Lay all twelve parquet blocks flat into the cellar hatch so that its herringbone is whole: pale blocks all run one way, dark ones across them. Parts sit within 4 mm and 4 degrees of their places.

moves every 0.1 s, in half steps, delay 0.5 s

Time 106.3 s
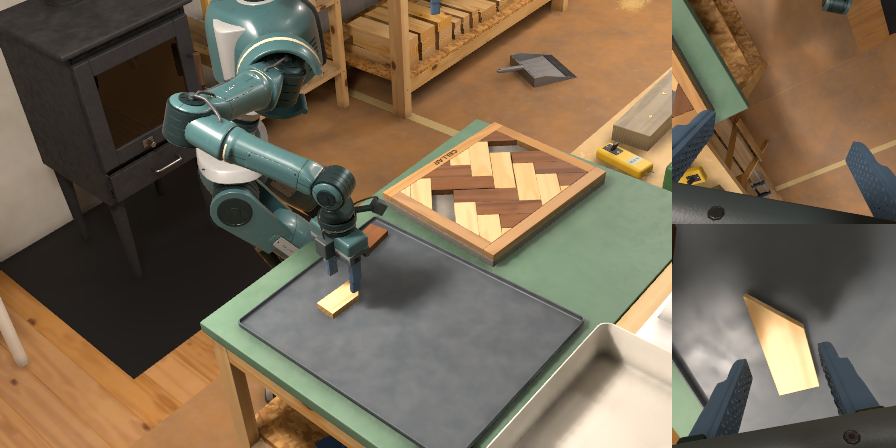C538 R477768546499600499566500425057e414695581 L533709713500600500488500599110e495668777

R500508500
R500518500
R501526502497502500500
R501530502
R500526500
R500520500
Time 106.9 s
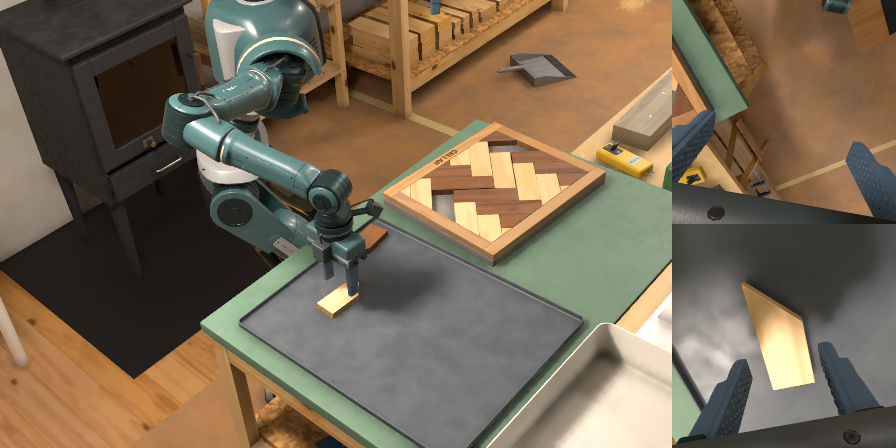C538 R476769545499600499568500427057e413695581 L533709713500600500488500599110e495668777

R500510500
R500504500500500500483
hold
hold
hold
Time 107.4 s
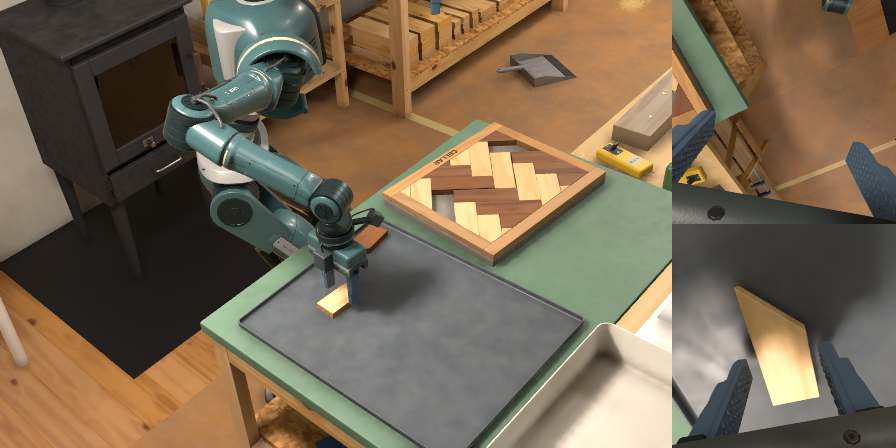C538 R476775545499600498568499426057e414696580 L533709713500600500488500599110e495668777

hold
R500500500500500500494
hold
hold
R500488500
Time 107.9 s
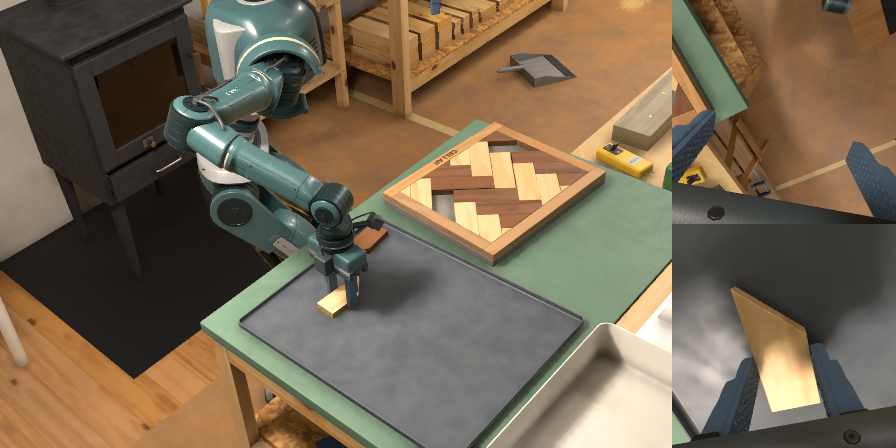C538 R476777545499600498568499426044e415697580 L533709713500600500488500599110e495668777

R500474500e493500504
R503460503500502500500
R506450508500508500500
R518446522500522500500
R531450534500538500500
R545466551499556498500
R555484564499570498500e522490492
R561494569499576498500
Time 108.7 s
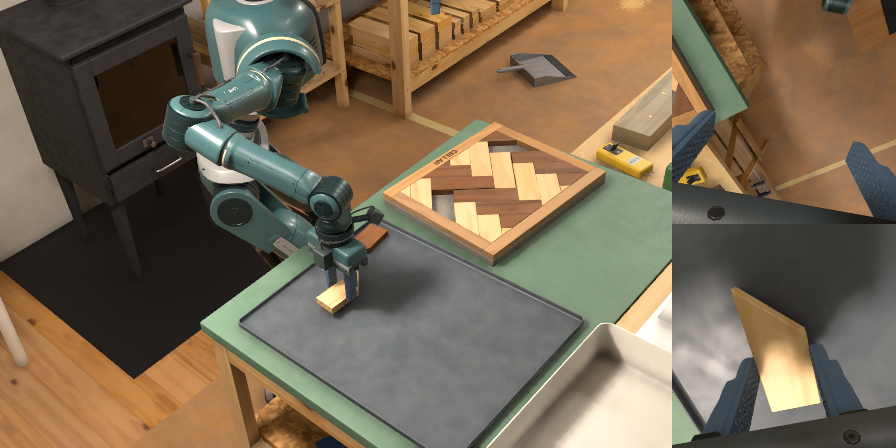C538 R476772545499600498567499426044e413696581 L533709713500600500488500599110e495668777

R561498569499578498500
R560500570499580498500
R560500570499578498500
R561498569497578500500
R563498570497580500500e563516477
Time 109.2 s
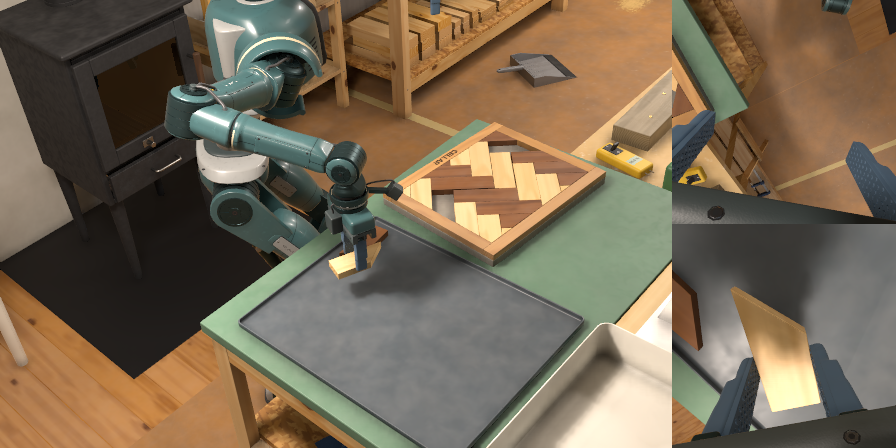C538 R485762555499600497534497406044e416691581 L533709713500600500488500599110e495668777

R560500570497580500500e571530476
R560500570497578500500
R560500570497580503500
R560502570497580503500
R561508571497580503500
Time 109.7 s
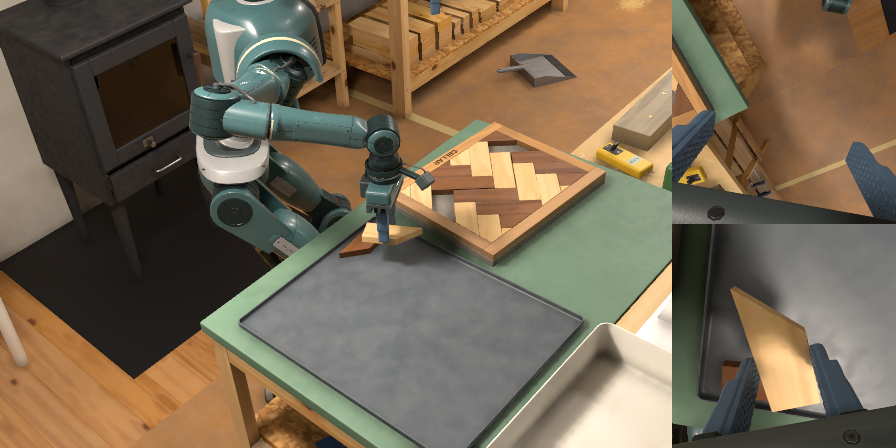C538 R501762574498600495465495406044e429690577 L533709713500600500488500599110e495668776

R557514570497576503500
R549518560500568503500
R542520548500554503500
R528518531498536501500
R514514517500518500500
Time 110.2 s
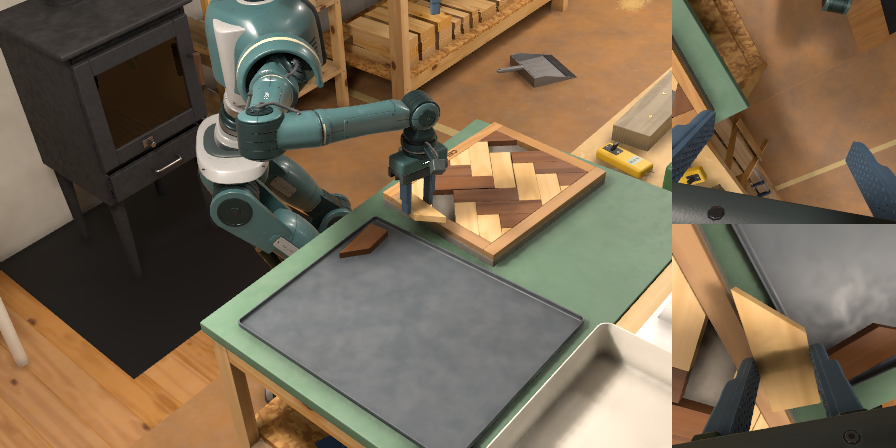C538 R519762594494600495410492458044e455705570 L533709713500600500488500599110e495668776

hold
R500502503500502500500
R500500500
hold
hold
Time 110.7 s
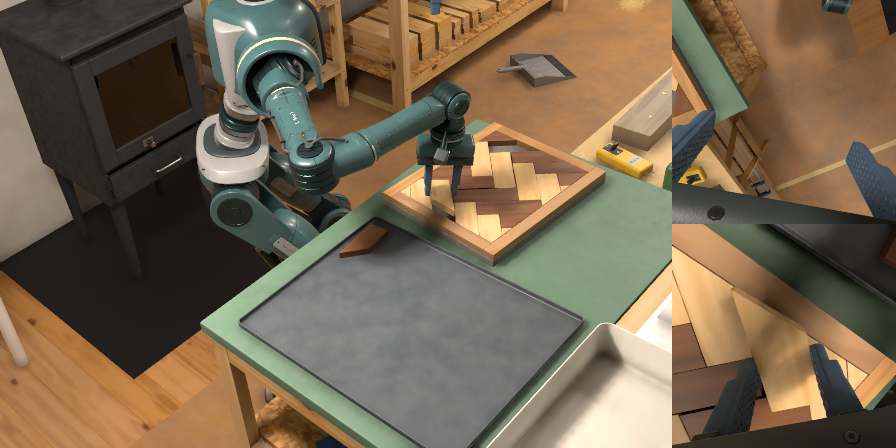C538 R529766606490599498401490503044e469720572 L534709713500600500488500599110e495668776

R502504499
R502508499
R502510499499502498500
R502510499
R502508499
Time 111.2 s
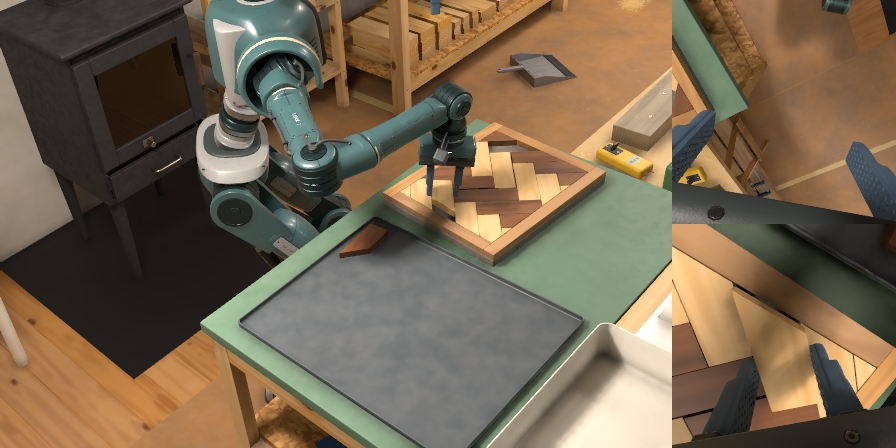C538 R530767607490599498401490506044e470721572 L533709713500600500488500599110e495668777

R502506499
hold
R503502500
R504500499
R503500500
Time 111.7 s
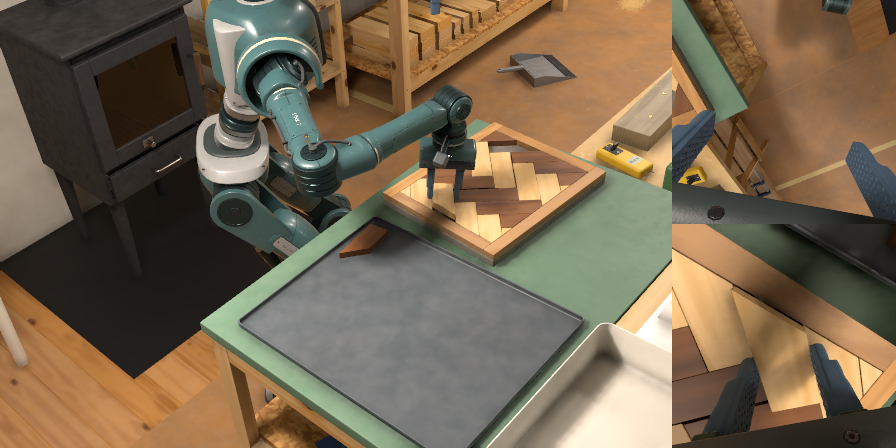C538 R530770607491600497401491507044e470721572 L533709713500600500488500599110e495668777

R500504500500500497500
R498508501502500493500
R499512498502500490500
R499514498504500489500
R497510500504500489500
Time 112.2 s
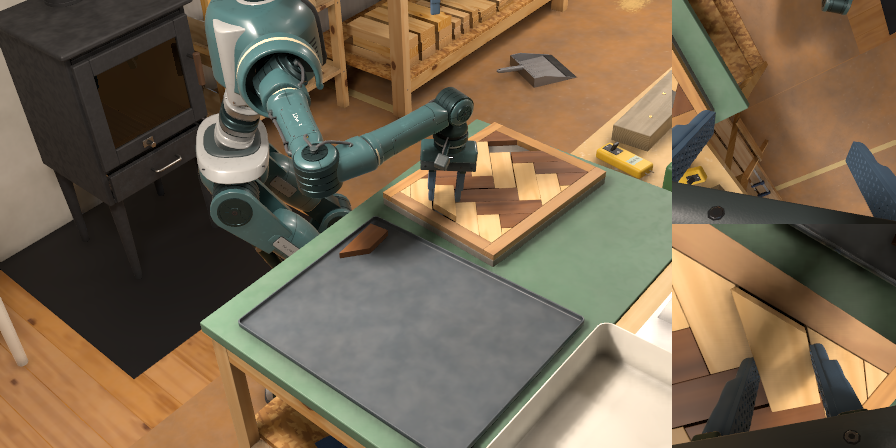C538 R531770606491600497401491507044e470721572 L533709713500600500488500599110e495668777

hold
hold
R500500500500500500513
hold
R500500500
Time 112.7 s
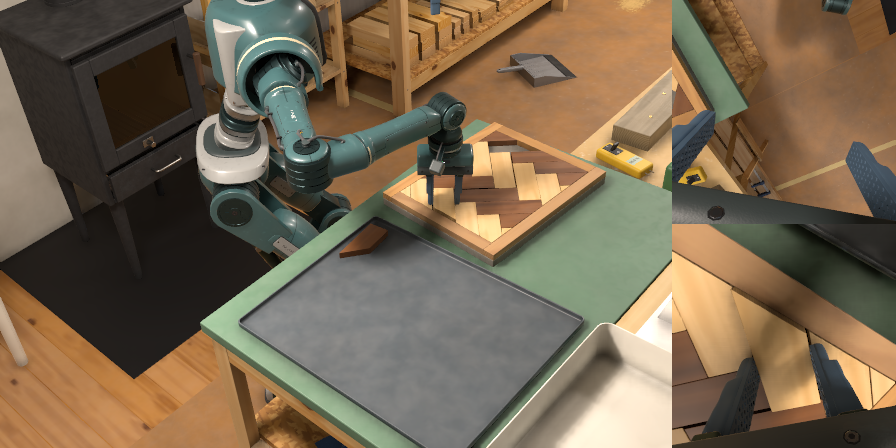C538 R530773606499600500400499507044e465716571 L533709713500600500488500599110e495668776

hold
hold
hold
R500494500
R496488498
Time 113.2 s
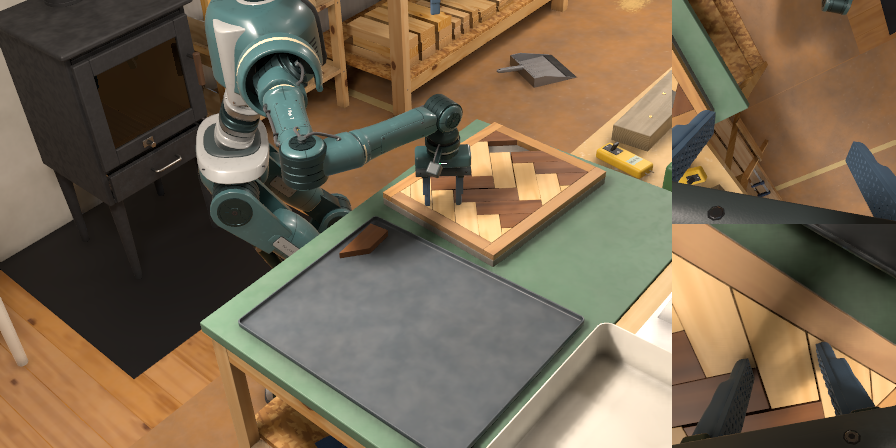C538 R530773606500600500400500507057e464715571 L533709713500600500488500599110e495668777

R482480491500508500500
R462474482500516500500
R431474463500528500500e420410501
R401478449500540500500e384386512
R381490440500548500500
R373502436500550500500
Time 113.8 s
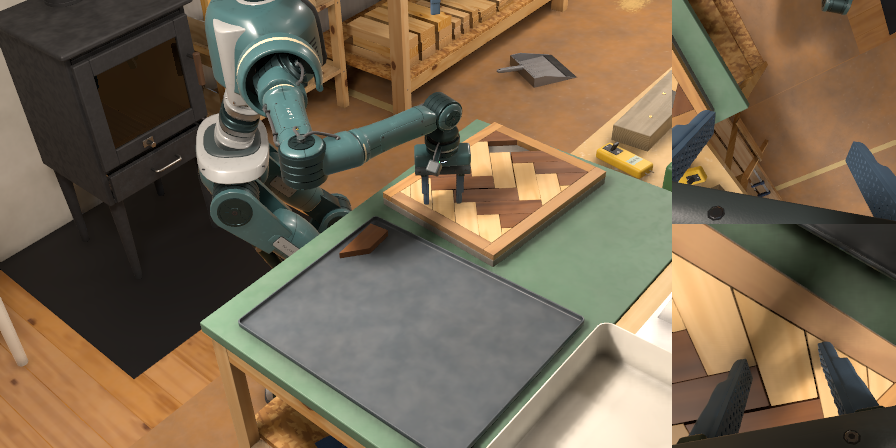C538 R529771606499600500400500509057e463713571 L534709713500600500488500599110e495668777

R386512443500546500500
R408514454500538500500
R441514468500526503500
R469508484500512503500e476496512
R488504492
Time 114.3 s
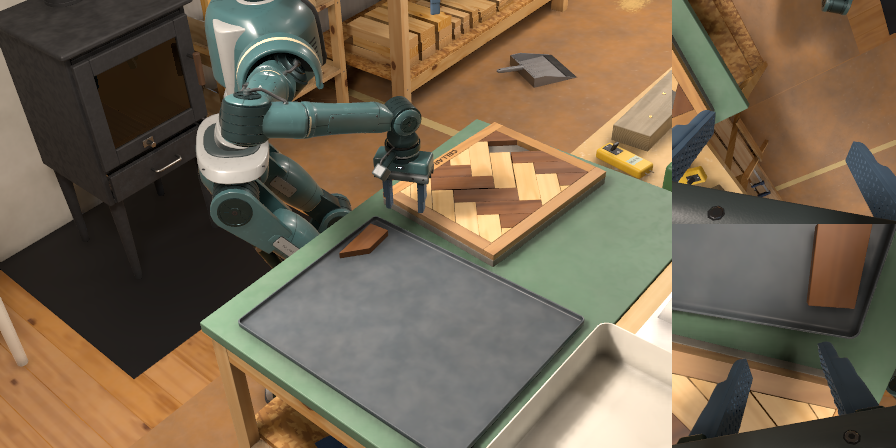C538 R507766595500600500408500539057e441692573 L533709713500600500488500599110e495668776

hold
R500500500500500500500
hold
R500502500
R500510500
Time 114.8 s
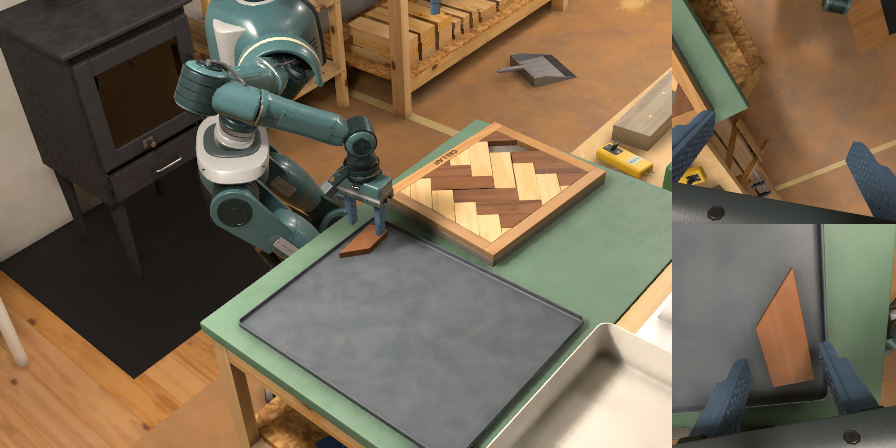C538 R489769586500600500420500560057e423680583 L533709713500600500488500599110e495668777

R500518500
R500526500
R502530499499502498500
R499526498
R500518500
R500510500
R500506500500500500483
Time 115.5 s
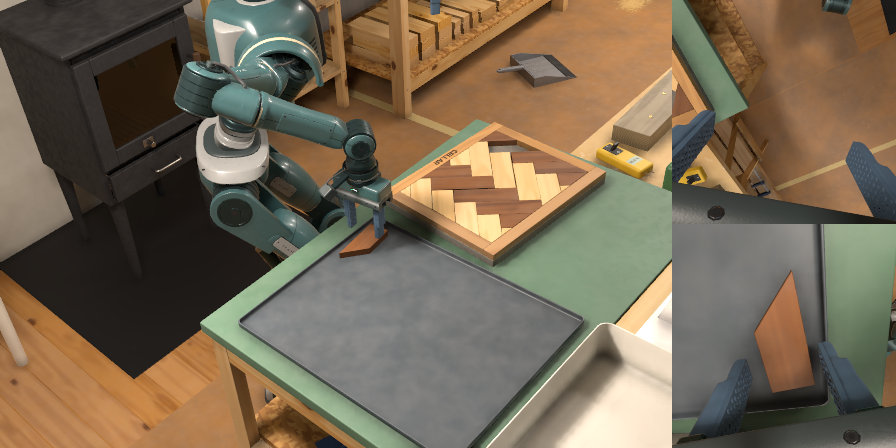C538 R489771586500600500420500560057e423681583 L533709713500600500488500599110e495668776

hold
hold
hold
hold
hold
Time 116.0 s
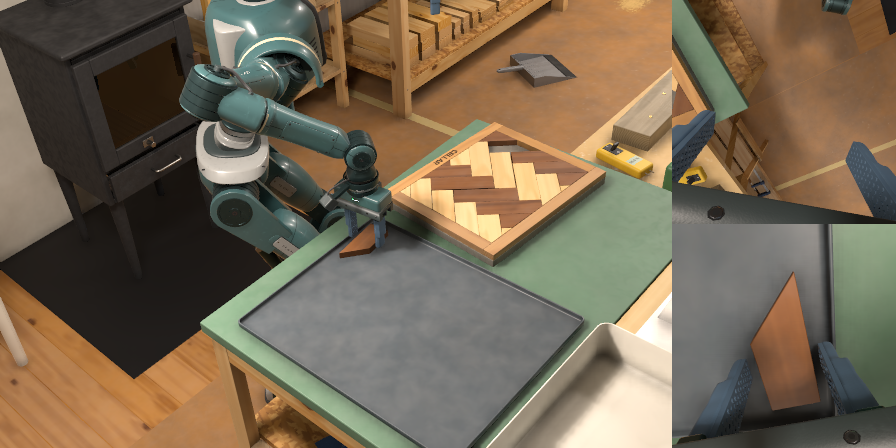C538 R489777586500600499420501561057e425682581 L533709713500600500488500599110e495668776

R500488500500500500494
R500474500
R505458503500496500500
R513448510500490500500
R532446526500476500500
R554450544499460498500
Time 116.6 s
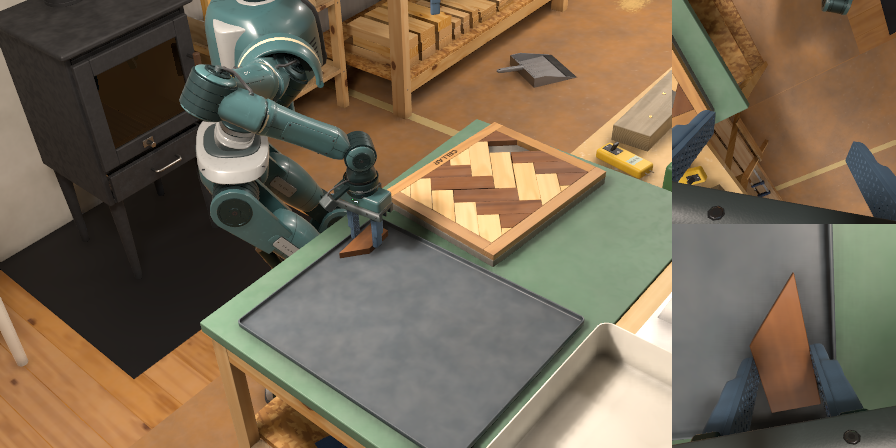C538 R489776586500600499420501561044e425682581 L533709713500600500488500599110e495668776

R579468565497442500500e567536458
R596484576497430497500e599564447
R608496585499422496500
R609498586499422496500
R598500582499428496500
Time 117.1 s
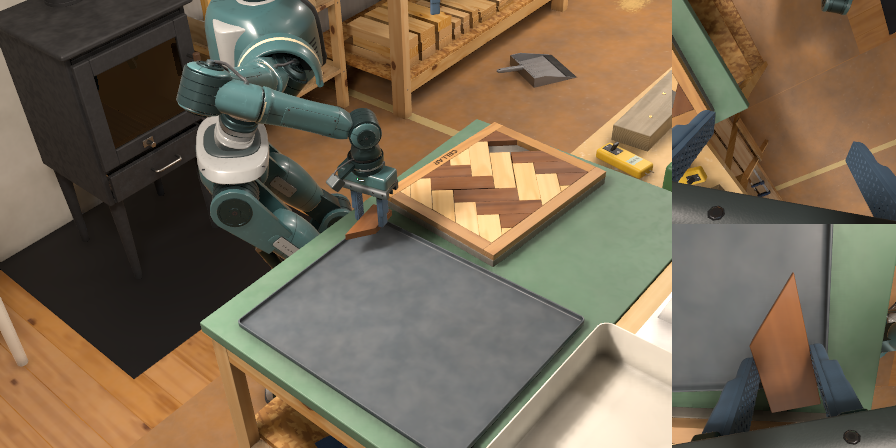C538 R494765589500600499414501551044e424681582 L533709713500600500488500599110e495668776

R592502577500432497500
R593502576502432496500e637644532
R602500584501426494500e641620558
R609498592501420494500e636576572
R607502593502420496500e620530575
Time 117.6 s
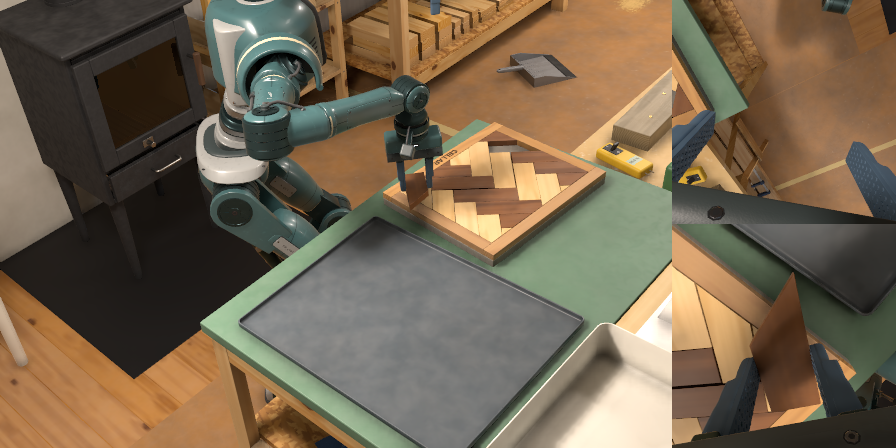C538 R519762610503600498401503488044e450699571 L533709713500600500488500599110e495668777

R609506592502420496500e607508578
R607512590503420495500
R597520584502428496500
R583524569502438496500
R560522552503454497500
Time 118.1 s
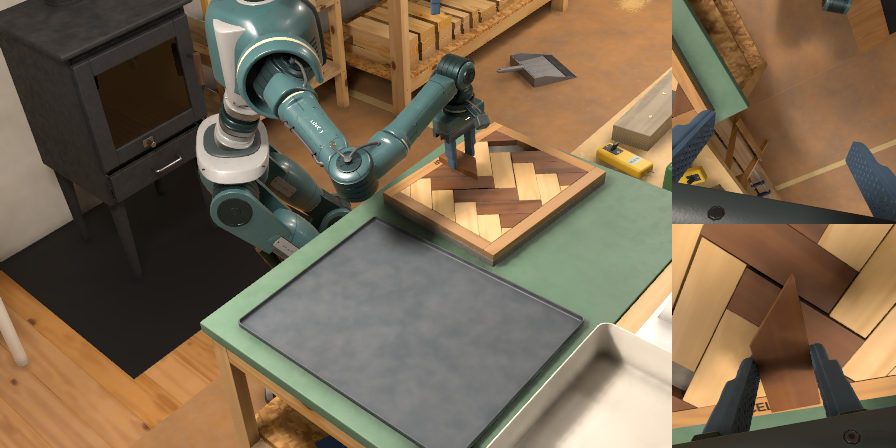C538 R545762631505600503429506430044e486731580 L533709713500600500488500599110e495668776

R537518529503472497500
R517512512502488499500
R505506503
hold
hold
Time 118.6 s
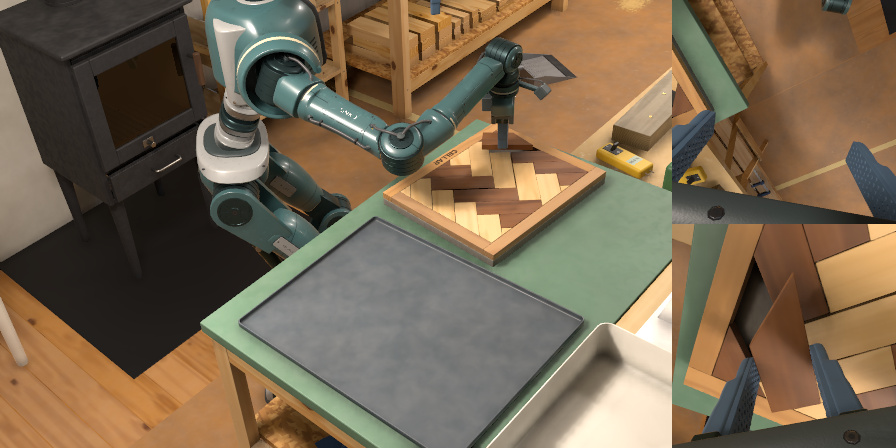C538 R571767653503600508488509401044e512733605 L533709713500600500488500599110e495668777

hold
R500502500
R500504503502500499500
R498506504
R498508504502500499500
R500508503
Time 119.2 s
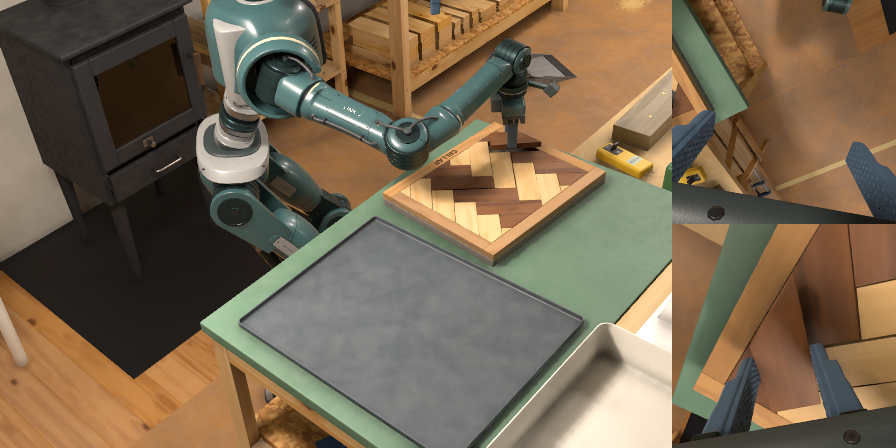C538 R573769654503600509493509401044e513733607 L533709713500600500488500599110e495668777

R500508500
R499506498
R496502498
R496500498
hold
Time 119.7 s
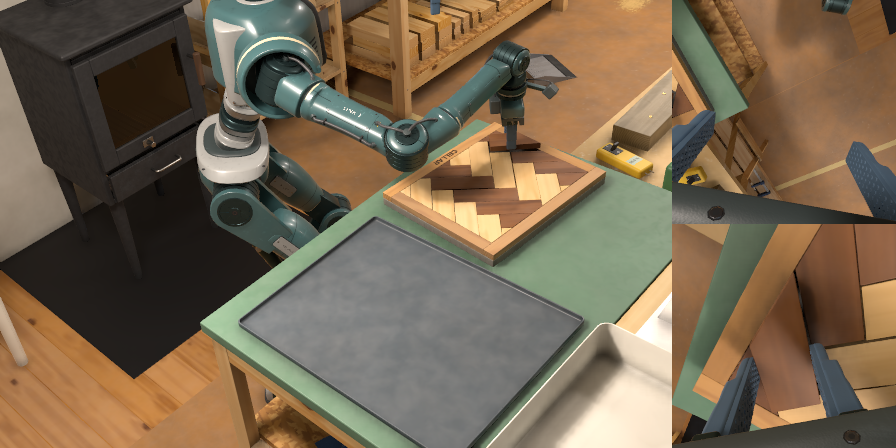C538 R573770655504599510493510401044e513734606 L533709713500600500488500599110e495668777

R499502498498500501500
R500506500493500504500
R501508502488500505500
R501510502487500506500
R501510502488500505500
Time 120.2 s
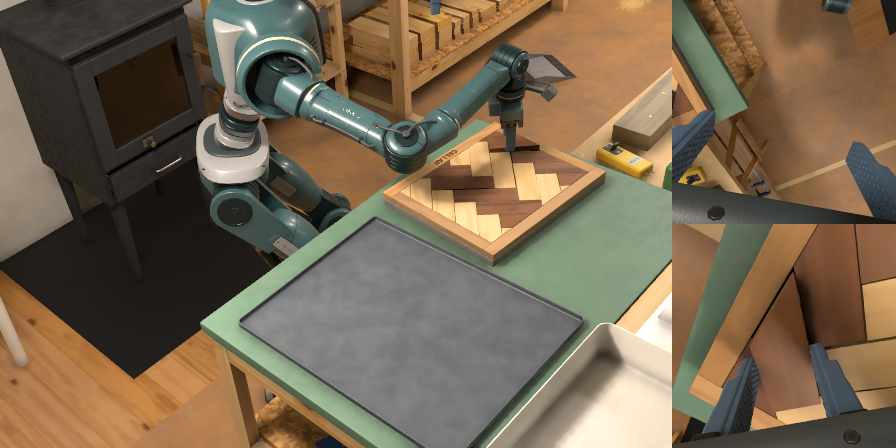C538 R572771655504599510493510401044e512735606 L533709713500600500488500599110e495668777

hold
hold
hold
R500500497500500500513
hold
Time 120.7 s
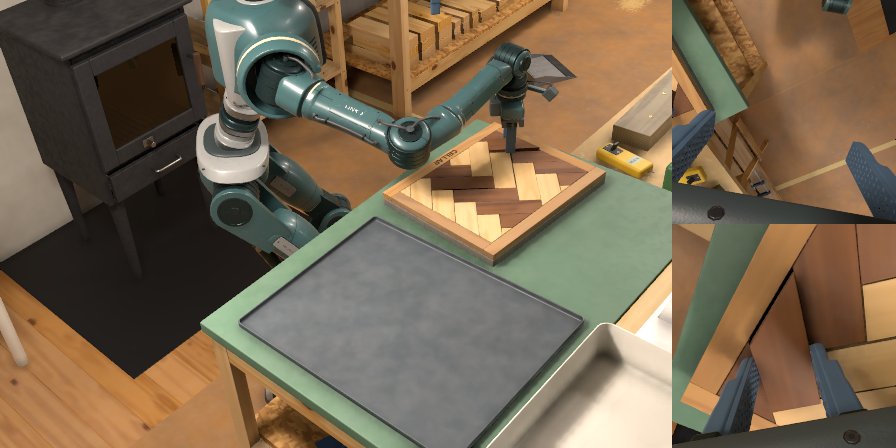C538 R572773655500600501493501400044e515734609 L533709713500600500488500599110e495668777

R500500500
hold
hold
hold
R500480500500500500524e502484496
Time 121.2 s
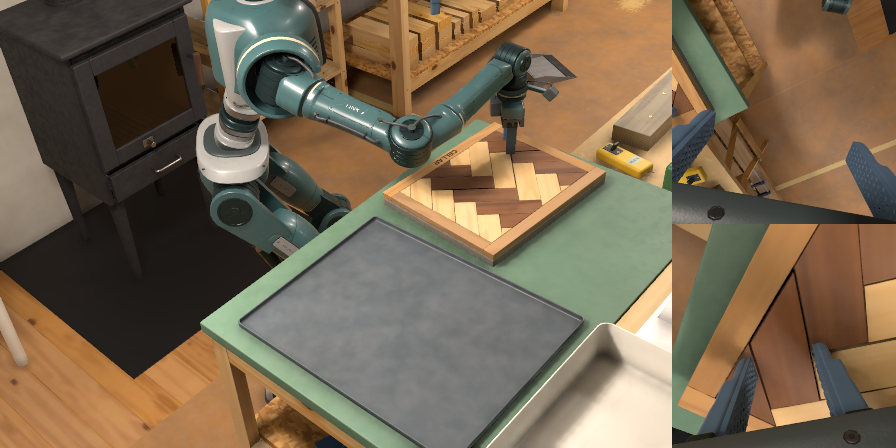C538 R572773655500600501493501400052e515734610 L533709713500600500488500599110e495668777

R497458500e506460492
R487428497e506438485
R473406499e499422477
R445388496e487404462
R420386493e467394450
R397400491e456410446
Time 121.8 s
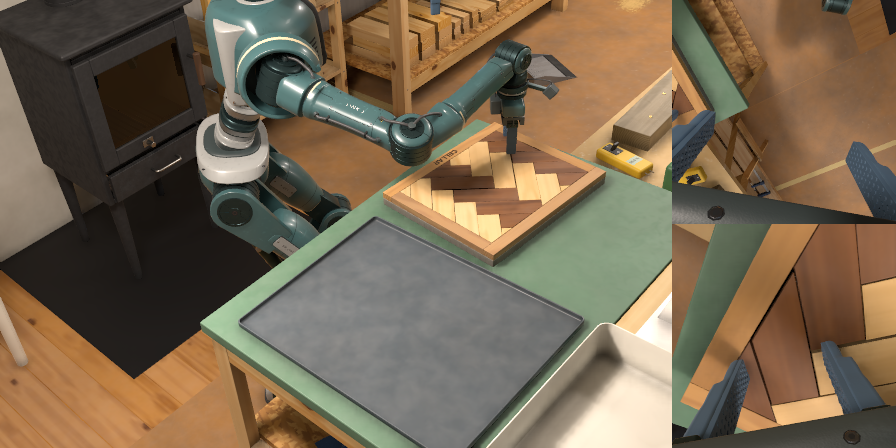C538 R572769655500600501493501400071e515731609 L533709713500600500488500599110e495668777

R386418490500502503500e448426449
R396450492e455456457
R415480494e465486467
R446494497e479496481
R470500498
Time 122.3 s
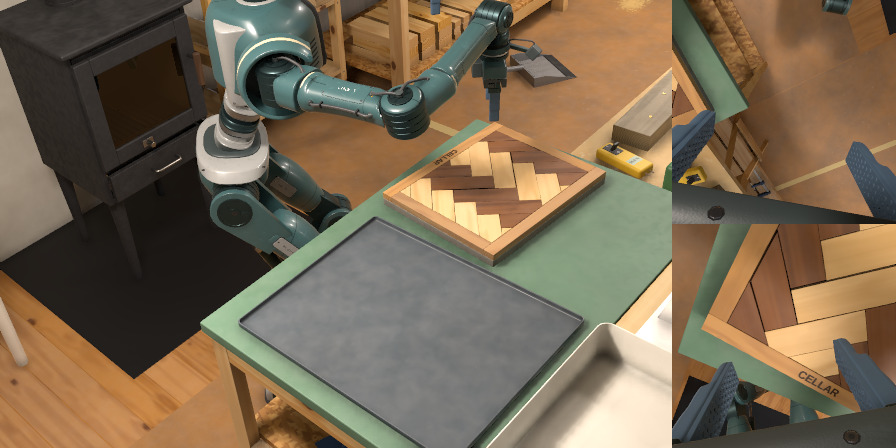C538 R560745654501600501493501400081e512712601 L533709713500600500488500599110e495668776

R489500499
hold
hold
hold
hold
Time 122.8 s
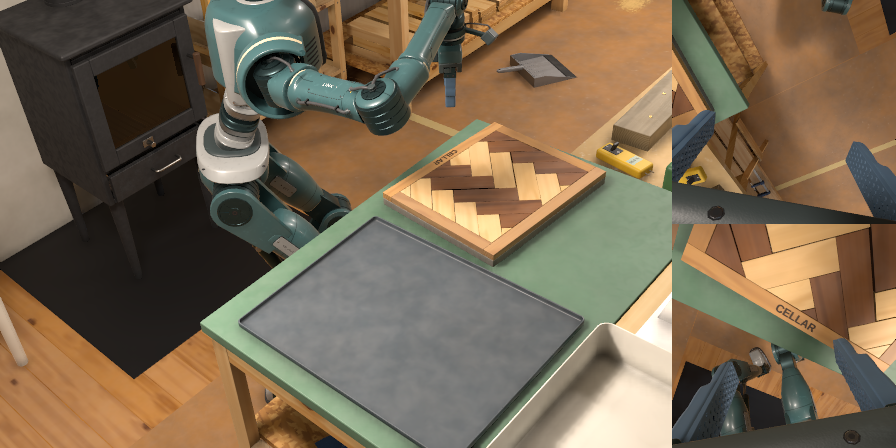C538 R538736653500600501492501400081e502702591 L533709713500600500488500599110e495668777

hold
hold
hold
hold
hold
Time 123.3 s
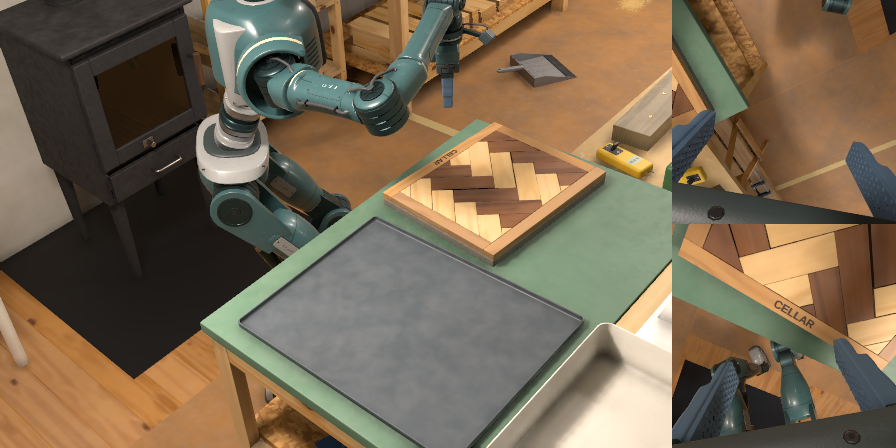C538 R537736653499600501492501400081e501702590 L533709713500600500488500599110e495668776

hold
hold
hold
hold
hold
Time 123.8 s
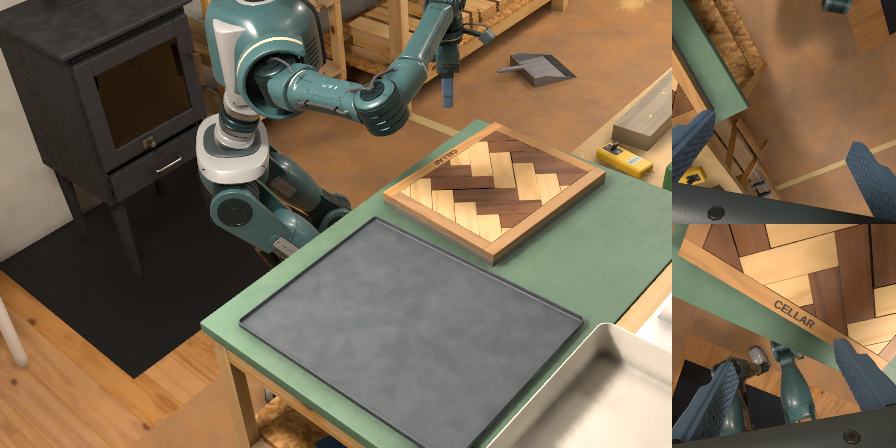C538 R538736653499600501492501400081e501702590 L533709713500600500488500599110e495668776

done
